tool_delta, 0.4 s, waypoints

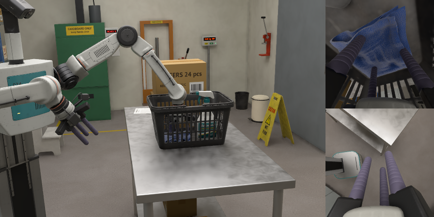R -281 413 1215, 45 80 40, 88 -47 -6, 40. L 66 639 1820, 0 100 1, -13 1 -99, 89. Camera 668, -1 25 97, 100 3 0

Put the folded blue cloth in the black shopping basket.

R500500500 L499500498500500500501
